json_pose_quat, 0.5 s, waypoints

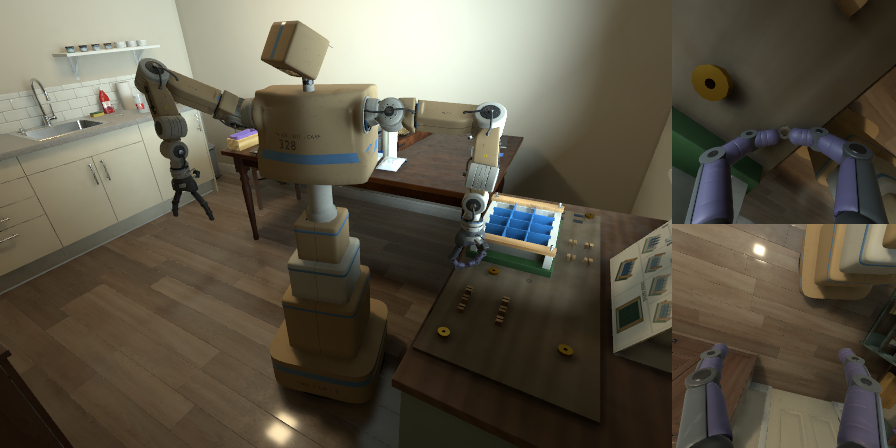R 295 -367 148, 0 0 -100, 0 100 0, 126, tips 0 -74 146, 0 74 147. L 217 555 10, 0 0 -100, 50 -87 0, 9, tips 0 13 129, 0 -12 130. Base. Camera 1204 469 713, -82 -28 -49, -29 96 -6
{"right": {"position": [0.295, -0.367, 0.148], "rotation": [0.001, 0.000, -1.000, 0.000], "gripper": 0.126, "thumb": [0.000, -0.074, 0.146], "index": [0.000, 0.074, 0.147]}, "left": {"position": [0.217, 0.555, 0.010], "rotation": [0.001, -0.966, -0.257, 0.001], "gripper": 0.009, "thumb": [0.000, 0.013, 0.129], "index": [0.000, -0.012, 0.130]}, "base": [0.000, 0.000, 0.000]}

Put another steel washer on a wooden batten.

{"right": {"rotation": [0.001, 0.000, -1.000, -0.001]}, "left": {"position": [0.217, 0.555, 0.027], "gripper": 0.000, "thumb": [0.000, 0.011, 0.128], "index": [0.000, -0.008, 0.128]}}
